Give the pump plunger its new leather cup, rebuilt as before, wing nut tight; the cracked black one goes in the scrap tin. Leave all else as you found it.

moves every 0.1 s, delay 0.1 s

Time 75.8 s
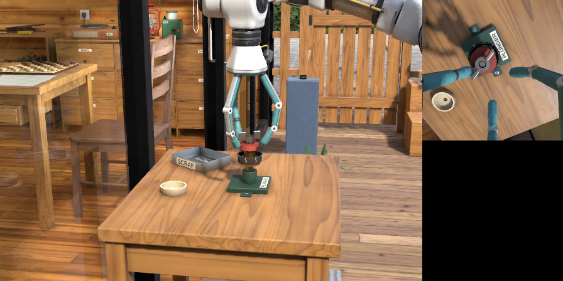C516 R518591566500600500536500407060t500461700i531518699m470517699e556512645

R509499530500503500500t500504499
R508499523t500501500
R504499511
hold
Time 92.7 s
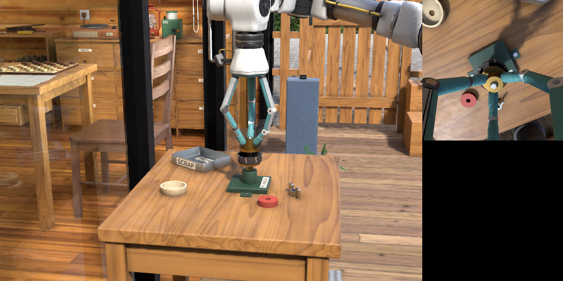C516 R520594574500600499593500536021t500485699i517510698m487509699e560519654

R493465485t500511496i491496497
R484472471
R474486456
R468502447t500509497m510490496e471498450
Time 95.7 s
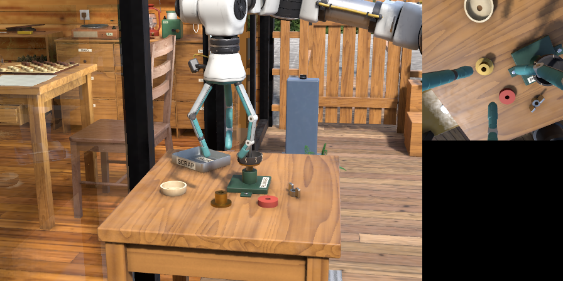C516 R507592554500600499593501536071t500459699i539523700m465520699e547520633

R532483549i497498500
R530498545
R526510537
R517521524
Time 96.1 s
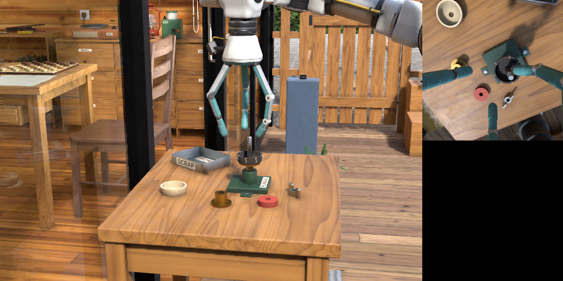C516 R517587570499600499593501536069t500459699i536521700m465521699e556516648

R509528511
R504532503
R501532499
R501529499
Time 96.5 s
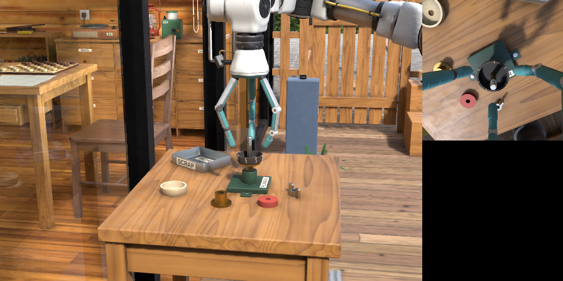C516 R520596574500600499593500536069t500459699i536521700m465521699e559520654

R501523499
R501514499
hold
R501502499
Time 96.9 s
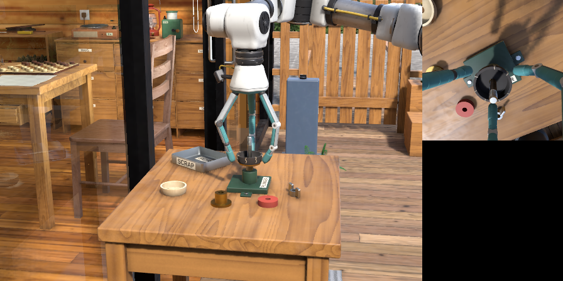C516 R520603574500600500593500536069t500459699i536521700m465521699e559524654

hold
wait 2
Rt500502500i498498500m502498500
Rt500505500i496497500m504497500
Ri496497500
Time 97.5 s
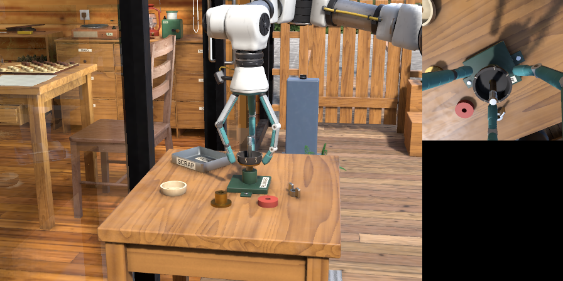C516 R520603574500600500593500536067t500460699i535520700m466520699e559525654

Rt500504500i495498500m504498500
Rt500504500i495498500m504498500
Rt500504500i495497500m504498500
Rt500504500i495497500m504498500
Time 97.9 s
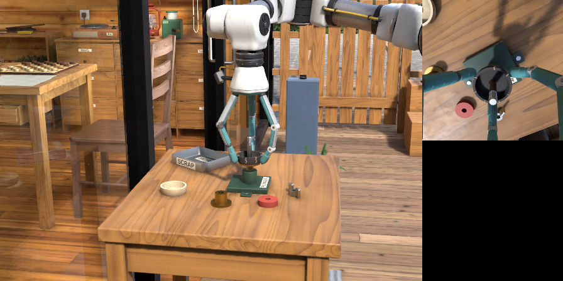C516 R520603574500600500593500536055t500466699i529517700m470517700e559525654

Rt500502500i496497499m504498499
Rt500506499i491495498m509495498
Rt500511497i486492495m514492496
R501498499i485492496
R501490499m514492497
R501481499
R501470499e504484500
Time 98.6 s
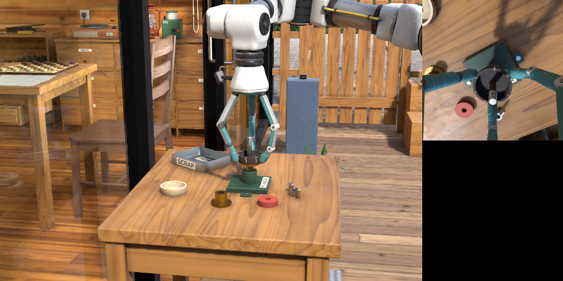C516 R520603574500600500593500536051t500468699i527517699m472516699e559525654

R501463498
R500458498
R499457500
R494460509
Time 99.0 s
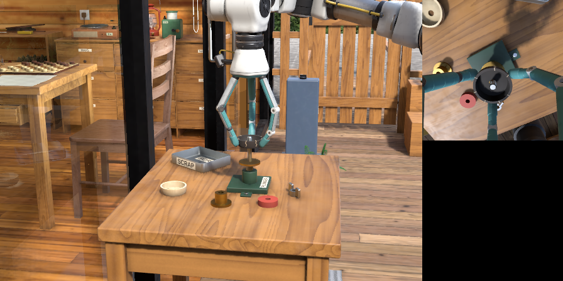C516 R520592574500600499593500536051t500468699i527517699m472516699e560519654

R487466520501501500500
R477475534500502500500
R470484545500503500500
R465491552500504500500
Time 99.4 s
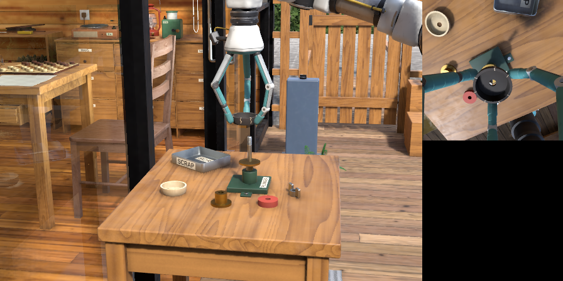C516 R516581580500600500594500535051t500468699i527517699m472516699e563515655

R464496555
R464502555501503500500
R465510554501503500500e509508512
R467521551501504501500
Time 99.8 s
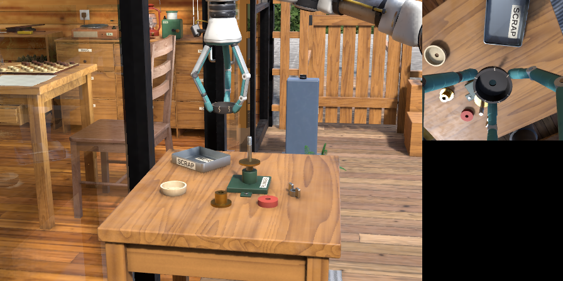C516 R505579597500600499595500532051t500468699i527517699m472516699e567517660

R470532545501504501500
R476544536
R482552527501503501500
R488553518500503501500m515493496
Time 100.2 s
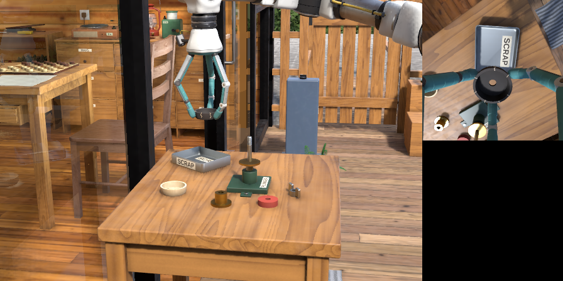C516 R495589612500600500596500528051t500468699i527517699m472516699e568521663

R493548510500503501500
R497538504500503500500
R499527501501503500500
R501516499
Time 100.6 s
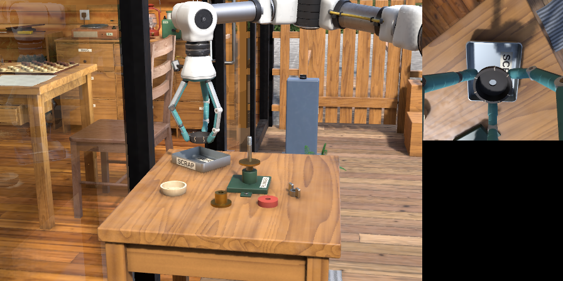C516 R492605617500600499597500525051t500468698i528516699m472516699e568529665

hold
R501502499500501501500
hold
hold
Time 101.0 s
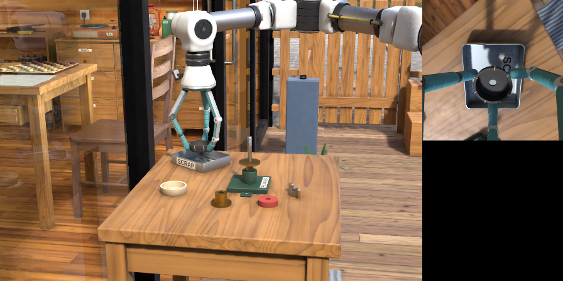C516 R492609618500600500597500523051t500468698i528516699m472516699e567531665

hold
R501507499
R501515499
R502520499
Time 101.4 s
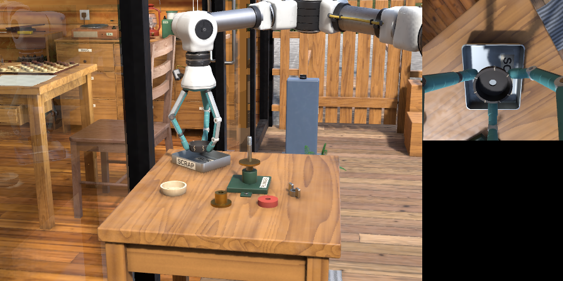C516 R492610618500600500597500523051t500468698i528516699m472516699e568531665

R501520499
R501515498
R501510499
hold
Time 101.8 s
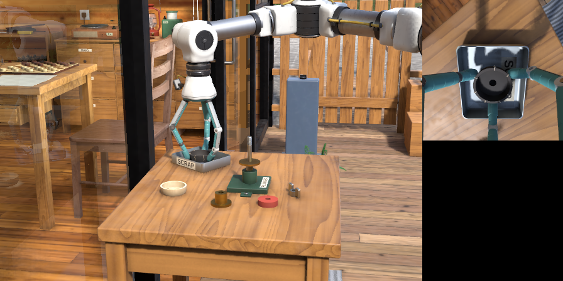C516 R492616618500600500597500523051t500468698i528516699m472516699e567534665

hold
R501500499
hold
hold
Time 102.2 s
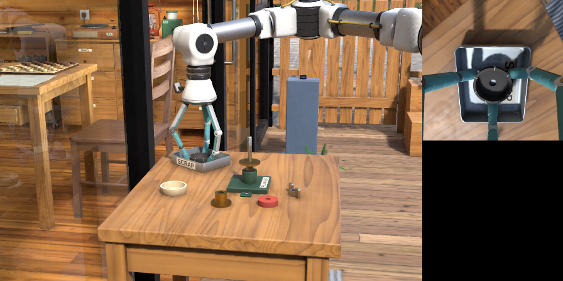C516 R492617618500600500597500523051t500468698i528516699m472516699e567535665

Rt500504499i493496498m507496498
R501498499t500501500i499500500m500500501
R501497499t500499500i501501500m499501500
R501495499t500499500i501501500m499501500
R501488498t500498500i502501500m499501500
R500480498t500497500i502501500m498501500
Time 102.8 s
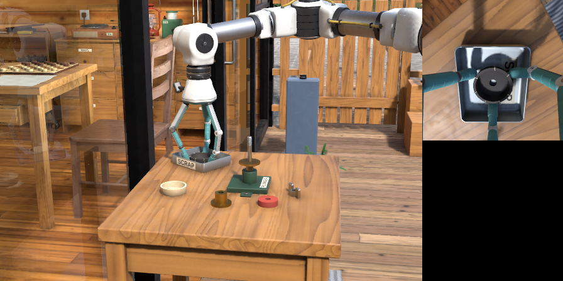C516 R492617618500600500597500523055t500467699i529518699m470518700e567535665

R499472495500499500500t500495500i504502500m496502500
R498468489e495485493
R494471472500498500500t500497501e487484484
R490477455500497500500e477487473
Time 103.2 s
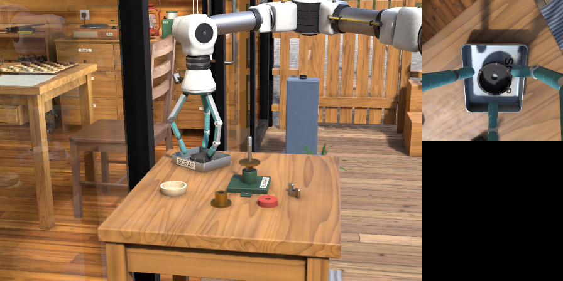C516 R491610617500600500597500523064t500462699i533520699m467519699e567532664

R486486442500496500500e470495465
R484492436500496500500e467498459
R484496434500496500500
R484498433500496500500
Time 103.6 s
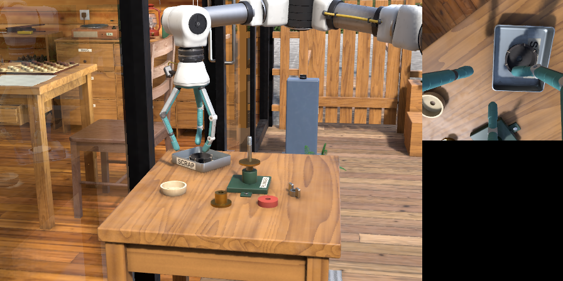C516 R487605601500600500596500527066t500460700i534520699m466520699e559528655

R484501433500496500500
R485505435500496500500
R487511442500496501500
R489515452500496501500
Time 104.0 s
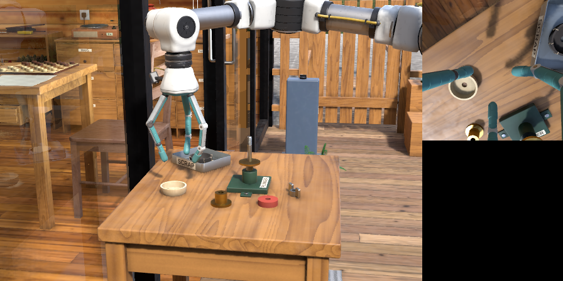C516 R481605580501600500595499531066t500460700i534520699m466520699e548529639

R493517467500497501500
R496516480500497501500
R499512490
hold
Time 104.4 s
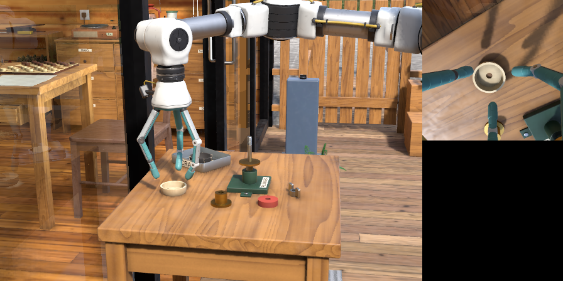C516 R478610568500600500594500535066t500460700i534520699m466520699e544532629

R500501498
hold
hold
R500506499t500498500i502501500m498501500
R500512499
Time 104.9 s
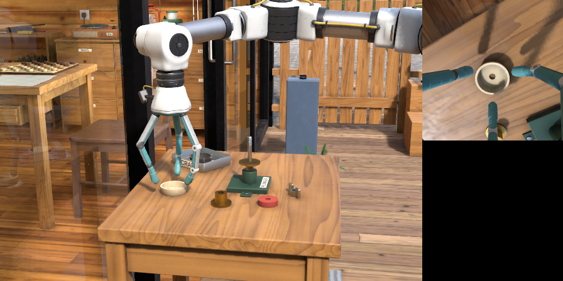C516 R478612567500600500593500536066t500460700i534520699m466520699e543533628

R500517499
R500516499
R501511499
hold
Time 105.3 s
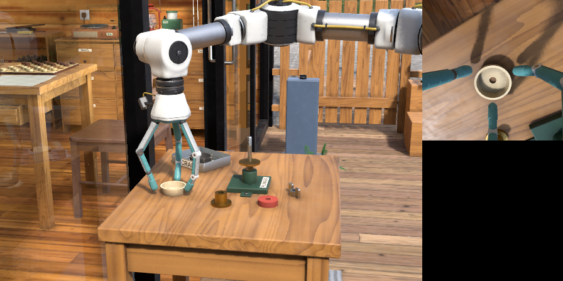C516 R478616567500600500593500536069t500458700i535521699m465521699e543535628

hold
hold
hold
Rt500505500i496497500m504497500
hold
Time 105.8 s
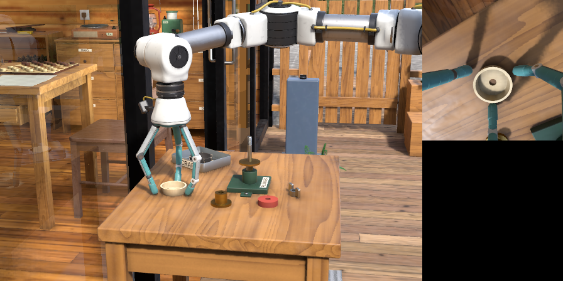C516 R478618567500600500593500536069t500458700i535521699m465521699e543536628

Rt500505500i496497500m504498500
Rt500505500i496498500m504498500
Rt500505500i496498500m504498500
Rt500505500i496498500m504498500
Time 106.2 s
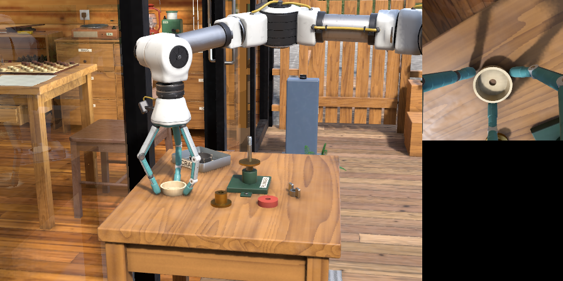C516 R478618567500600500593500536057t500465700i531518699m469518699e543536628

Rt500502500i498499500m502499500
Rt500505498i493496498m507496498
Rt500509498i488493497m512492497
Rt500511497i485491496m515491496
R501495499i486492497
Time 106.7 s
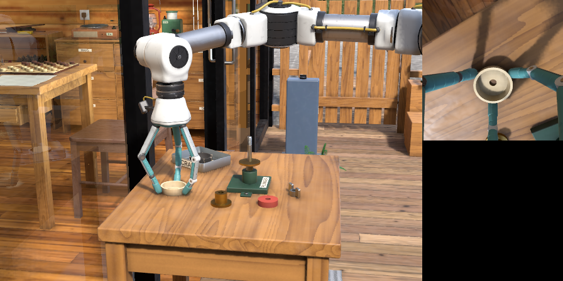C516 R478618567500600500593500536052t500468699i528517699m471517699e543536628

R501487499
R501475499
R503463499
R508452500
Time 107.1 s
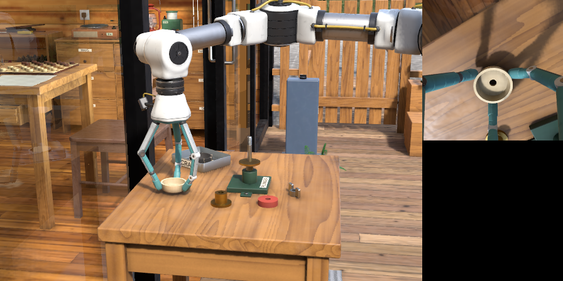C516 R478615567500600500593500536051t500469699i528517699m472517699e543534628

R515445501
R525443503
R536447505
R546455507
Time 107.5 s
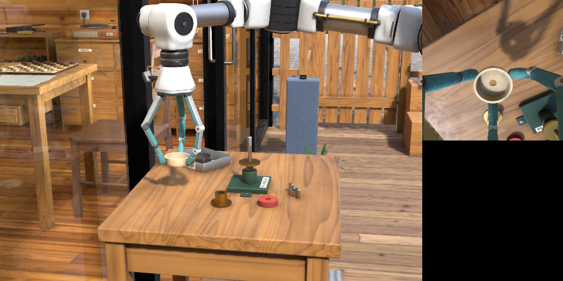C516 R480602567499600500593501536051t500469699i528517699m472517699e545526631

R555466509e521479534
R560476510500499499500
R563486511
R561494510
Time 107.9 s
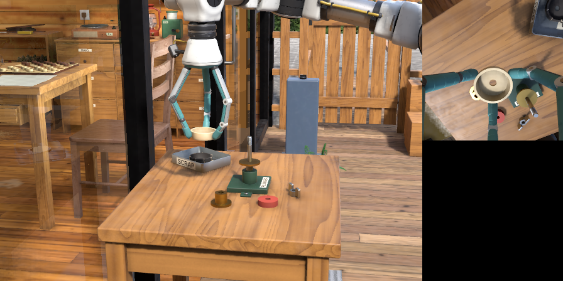C516 R497587570499600500593501536051t500469699i528517699m472517699e552519641

R555499509
R544502507
R532504504
R520504502
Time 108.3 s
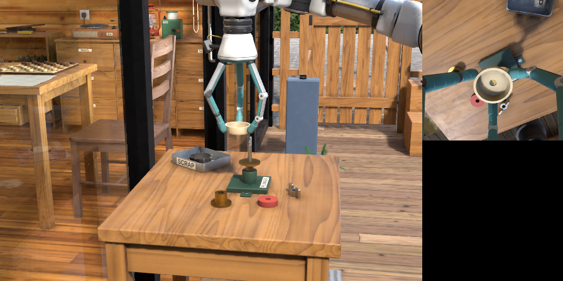C516 R515586573499600500593501536051t500469699i528517699m472517699e558517651

R511503500
hold
hold
hold
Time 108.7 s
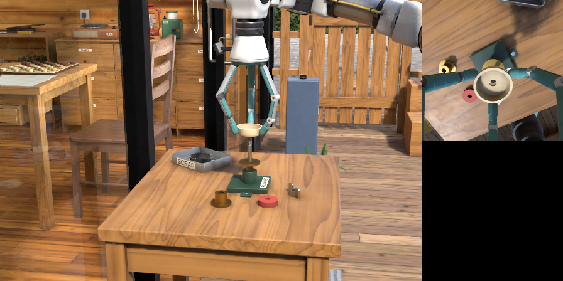C516 R520587574500600500593500537051t500469699i528517699m472517699e560518653

hold
R500500499
R500501499
R500503499
R500504499
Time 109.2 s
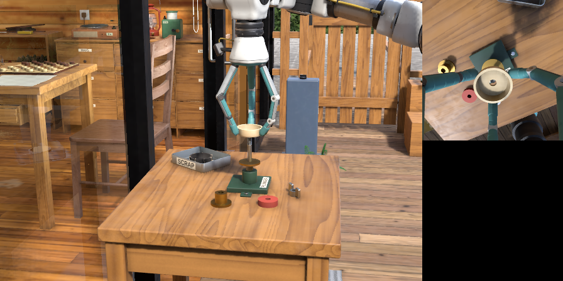C516 R520588574500600500593500536051t500469699i528517699m472517699e560518653

R500505499
R501505499
hold
hold
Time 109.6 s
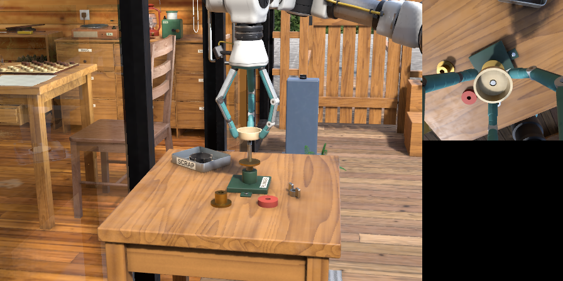C516 R520590574500600500593500537051t500469699i528517699m472517699e560519653

hold
hold
R500507499
R500515499
R501524499
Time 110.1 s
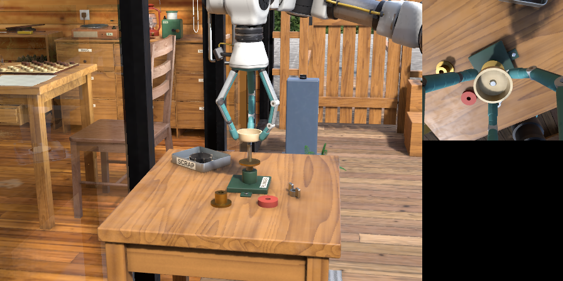C516 R520590574500600500593500536051t500469699i528517699m472517699e560520654

R501528499
R501527499
R501523499e499509501
R501516499
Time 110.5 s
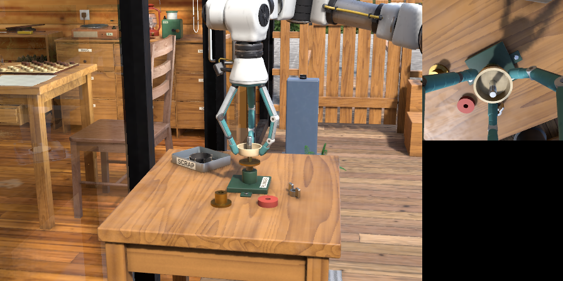C516 R520600574500600500593500536051t500469699i528517699m472517699e559524654

R501509499
R500504498
hold
hold
